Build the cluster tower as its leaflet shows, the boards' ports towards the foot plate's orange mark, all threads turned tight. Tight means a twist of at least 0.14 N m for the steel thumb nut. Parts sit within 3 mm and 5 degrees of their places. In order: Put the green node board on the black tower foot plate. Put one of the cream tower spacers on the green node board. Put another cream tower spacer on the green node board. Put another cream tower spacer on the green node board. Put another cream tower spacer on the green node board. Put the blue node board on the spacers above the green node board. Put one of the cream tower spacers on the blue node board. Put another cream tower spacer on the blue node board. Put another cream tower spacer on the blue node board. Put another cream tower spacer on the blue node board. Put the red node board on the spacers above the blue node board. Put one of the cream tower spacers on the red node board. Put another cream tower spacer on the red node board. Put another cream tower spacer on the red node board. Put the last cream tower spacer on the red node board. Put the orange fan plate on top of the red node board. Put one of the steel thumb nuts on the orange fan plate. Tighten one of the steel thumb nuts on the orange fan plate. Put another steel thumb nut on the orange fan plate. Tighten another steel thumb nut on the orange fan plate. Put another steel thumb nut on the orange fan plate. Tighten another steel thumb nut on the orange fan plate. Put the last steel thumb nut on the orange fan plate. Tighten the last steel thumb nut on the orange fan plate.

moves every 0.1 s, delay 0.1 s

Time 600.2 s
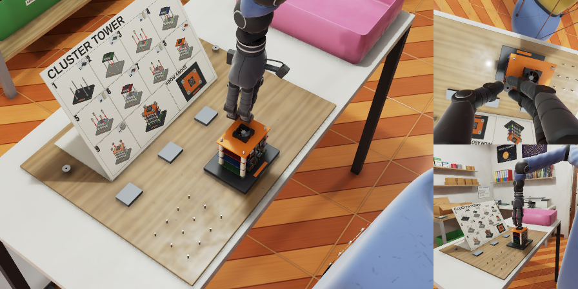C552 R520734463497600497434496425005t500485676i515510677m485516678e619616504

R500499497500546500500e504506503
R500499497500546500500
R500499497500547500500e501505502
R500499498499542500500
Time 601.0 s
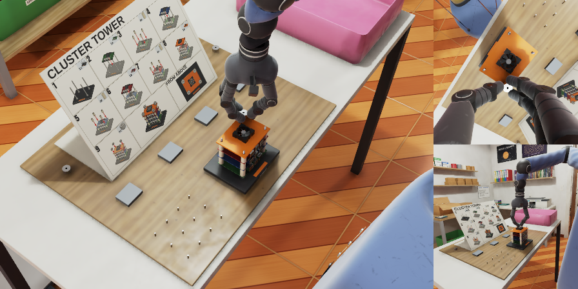C552 R520734462496600500400496508005t500485676i515510677m485516678e618619505

hold
R500498499t500504498
R500497499t500502499i500499499m500498499e503498500
R500494499t500499500i500501500m500501500e504496499
R500490499t500498500i500502500m500502500e505495498
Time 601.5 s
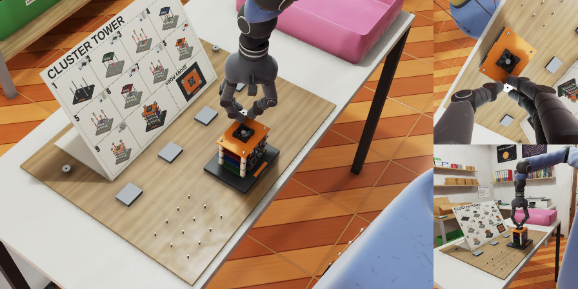C552 R520733462496600500400496508007t500484676i515510678m485517678e618618504

R500488499t500497500i500503500m500503500
R500490499t500497500i500504500m500502500
R500494499i500506500m500500501
Rm500499500
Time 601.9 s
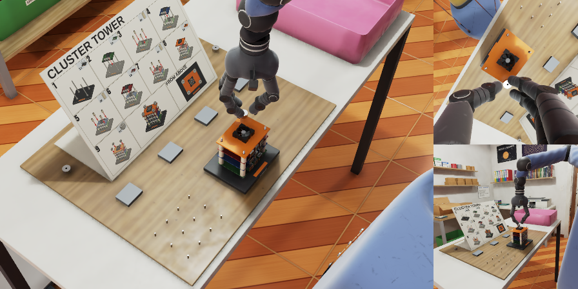C552 R520730462496600500400496508013t500481676i515514677m485519678e619616503

hold
hold
R499498499500491499500t500504500i500497501m500495500
R498498499500480498500t500505500
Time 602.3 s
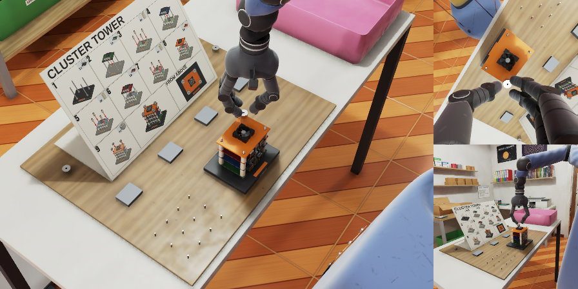C552 R520730462496600500400496503013t500482676i515517678m485517678e619616503

R498499500501468496500i500496500e490494497
R498499500502458496500t500505498i500496498m500496498
R498499500501453498500t500501500i500499500m500499500e492491495
R499499499501453499500i500499500
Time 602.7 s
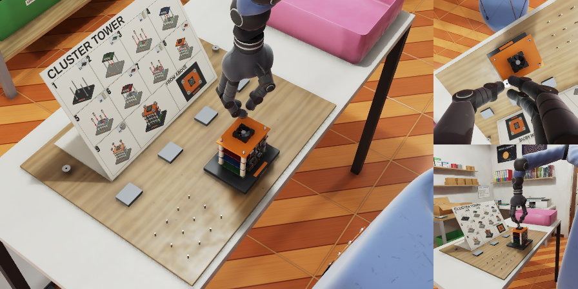C552 R519730463501600501415501448003t500487675i515513677m485512677e615612501

R500499500501453500500
R499499500500452500500e502496497
R498498500500452500500
R498498498500453500500
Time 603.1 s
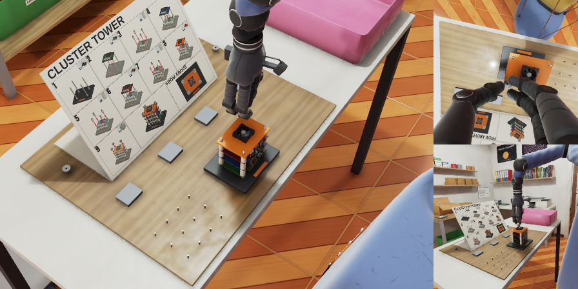C552 R519730463501600501469501405004t500486676i515513678m485513678e614609500

R499499498500453500500e502495498
R499499499501452501500
R498498498501452501500
R499499498500453500500e502496498
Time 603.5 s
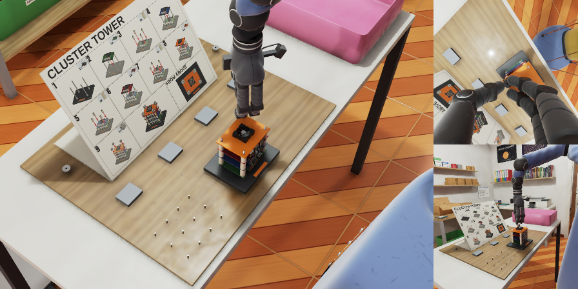C552 R518730463499600502539502408004t500486676i515513678m485513678e614607499

R499499498500452500500
R499499497500452500500
R499499497500452501500e502496497
R499499498500453501500
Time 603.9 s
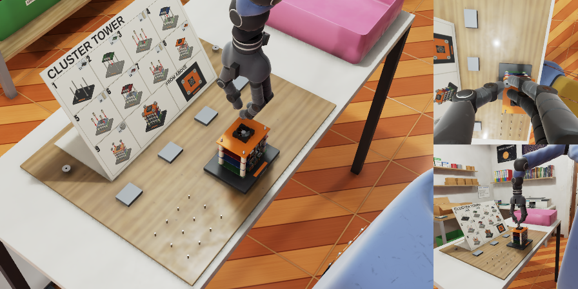C552 R518730463499600500593501464004t500486676i515513678m485513678e615605497

R500498498501453500500
R500498497501452500500e501496498
R499499497500452500500
R500499497500452500500e502495497
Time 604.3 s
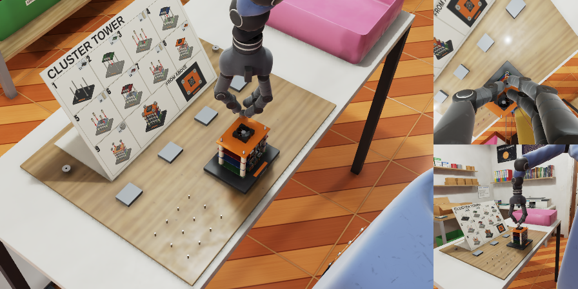C552 R518730462499600500597501525004t500486676i515513678m485513678e614602496

R500499498500452501500
R501498498500452501500e502494496
R501498498500453500500
R500499498500453500500
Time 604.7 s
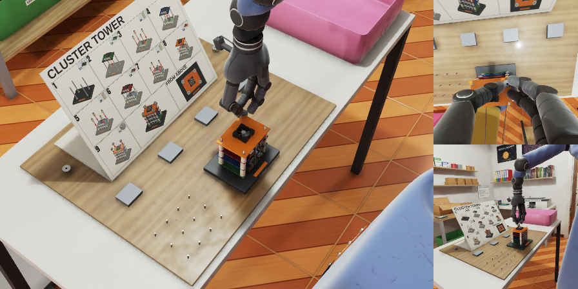C552 R518730462499600499550501587004t500486676i515513678m485513678e614599493

R501500498500452500500e499495496
R501499499500452500500
R501498498500453500500
R501501498500459500500e499495497
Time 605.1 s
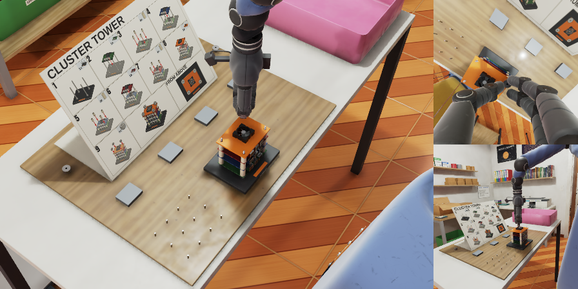C552 R519730462501600498482502598004t500486676i515513678m485513678e613596491

R501504499500468501500
R500505499501481501500
R500506499501493500500
R500504498
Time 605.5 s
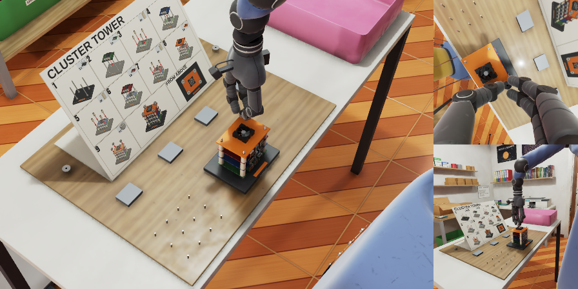C552 R519732462501600499460501591004t500486676i515513678m485513678e612596491

hold
hold
R499501499499512500500
R499501499499524500500m500499500e502507505
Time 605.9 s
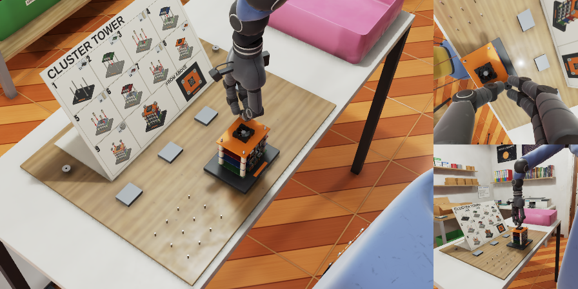C552 R519732462501600499465501594004t500486676i515513678m485513678e612596491

R499501499500536500500t500499501i500500501
R498500498500544500500
R498500498500548500500e503510507
R498501499500549500500
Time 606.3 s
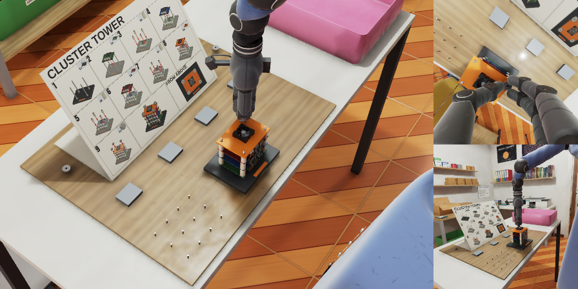C552 R519732462499600498524502597005t500485677i515512678m485513678e613599493

R498501499500549500500m500498499
R499500499500549500500t500501499e502509506
R499500500500549499500
R499500500500548499500e501509506
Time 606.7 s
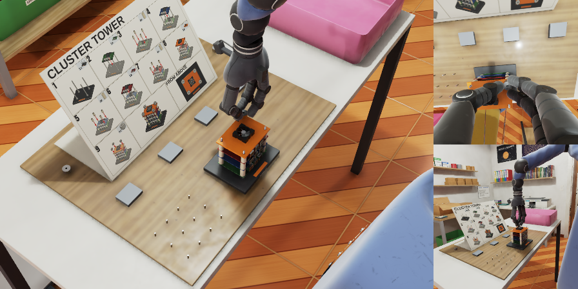C552 R518733462499600499586501550005t500485677i515512678m485513678e613602496

R499500500500548500500t500502499i500501499
R500500500500549500500e502508505
R500500500500549500500
R500500500500549500500t500502500m500497500
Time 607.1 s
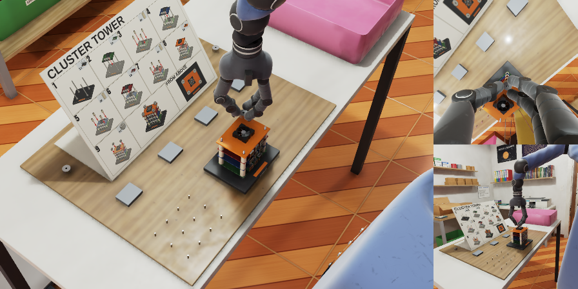C552 R518733463498600500600502491005t500485677i515513677m485513678e614605497

R500500500500549500500t500503499i500499500m500498499e500508504
R500500500500549499500t500505498i500497499m500496498
R501500499500548499500
R501500499500548500500e500508504
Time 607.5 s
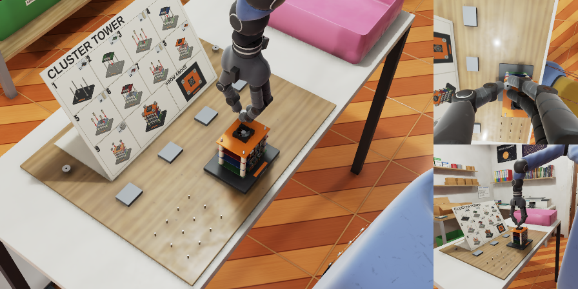C552 R518733463499600501569501428003t500486676i515512677m485512677e614608499

R501500499500549500500
R501500499500549499500e500507504
R501500499500549499500
R501500498500548499500e500507504
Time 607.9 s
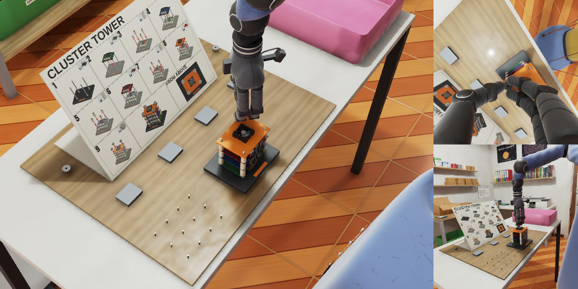C552 R519733464500600502505502400003t500486676i515512677m485512677e613610500

R501500498500548500500m500498500
R501500498500549500500e501507504
R501500497500549500500
R501500497500548499500
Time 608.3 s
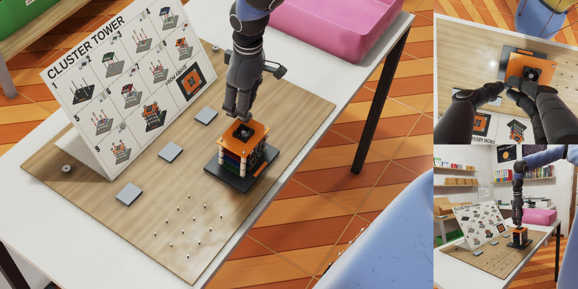C552 R519733463501600501439501421003t500486676i515512677m485511677e614612501

R501500497500548499500e501509505
R500500497500549500500
R500500497500549500500e502508504
R500499497500541500500e502500500
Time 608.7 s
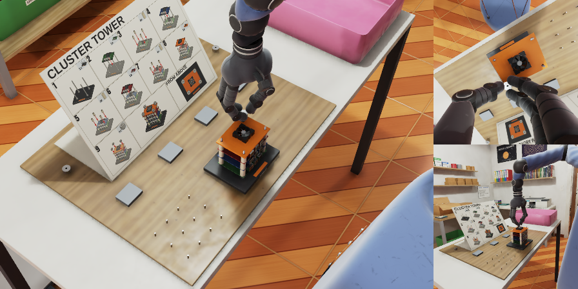C552 R520733463501600501402502480003t500486676i515512677m485511677e614615503

R499497497500527500500e502488494
R499495498500505500500e503484492
R499493499500481500500e503488494
R500495500500464500500t500501500i500500501e503493497
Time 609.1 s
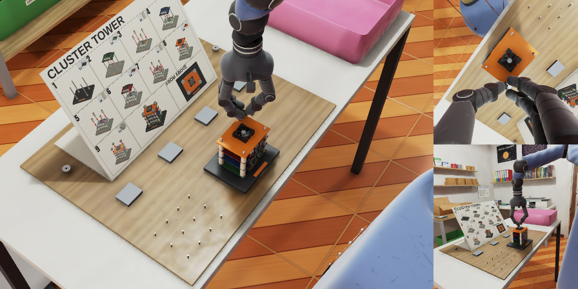C552 R519731463502600501401502489000t500489675i515510677m485510677e613609500

R500497500500456500500t500497502i500502502m500502501e502495498
R499498500500453500500
R499499499500452500500m500503501e501495497
R499499499500453500500
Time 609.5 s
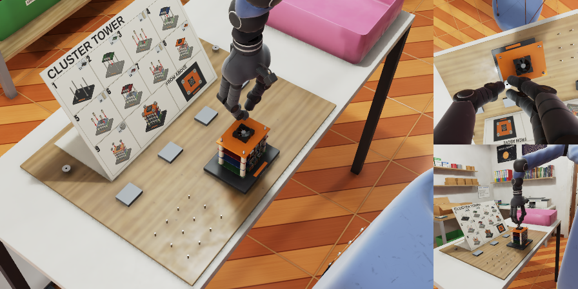C552 R519731463501600501436502423003t500487677i515512678m485512678e613606498

R499498499501453500500m500501500
R499499499500454501500
R499499499500454501500
R499499499500453500500
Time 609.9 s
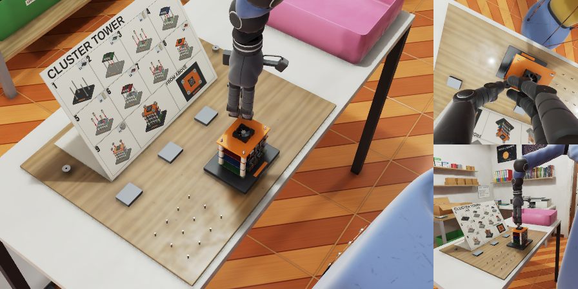C552 R519731463500600501499501400003t500487677i515512678m485513678e614606498

R498499498501453500500
R498499498501452500500e501497499
R499499498500452500500
R499498498500452500500e502495497
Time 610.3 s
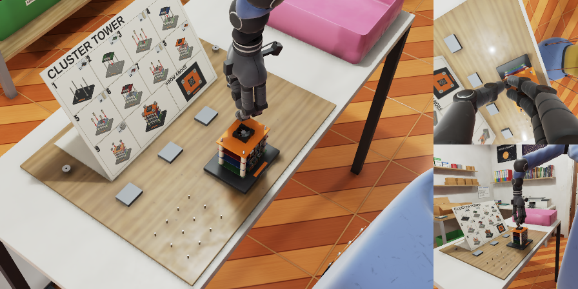C552 R518731463500600501565501424003t500487677i515512678m485513678e614604497

R498498498500453501500
R499498498500453501500e502495497
R500499498500453500500
R499499497501452500500
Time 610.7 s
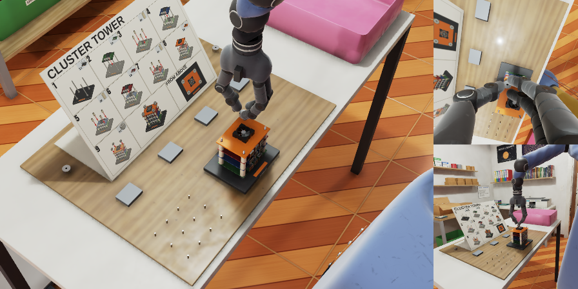C552 R518731463499600500597501476003t500487677i515512678m485513678e614601495

R499499497501452501500e501496497
R500499497500452501500
R501498497500453500500e502495496
R501499498500453500500
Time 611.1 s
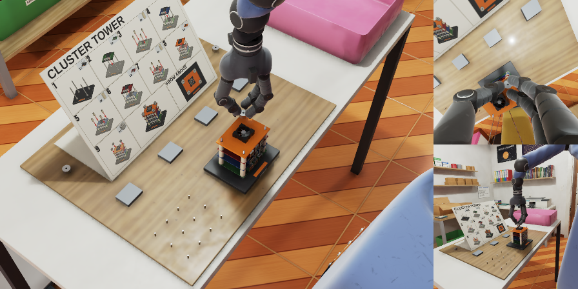C552 R518731462499600499585501553003t500487677i515512678m485513678e614599493

R500499498500452500500e500494496
R500499498500452500500
R501498498500452500500e499493496
R501499498500453500500
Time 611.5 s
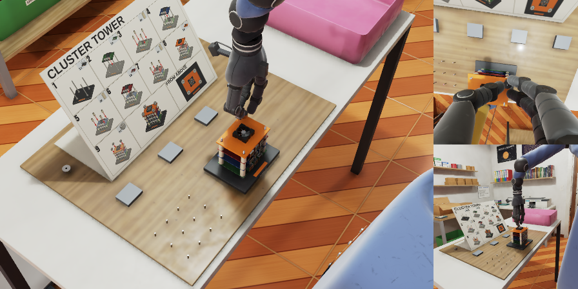C552 R518731462500600499538501593003t500487677i515512678m485513678e613595491

R501499498500453501500e500494495
R501500499500453501500
R501501499500457500500
R500504499500471500500
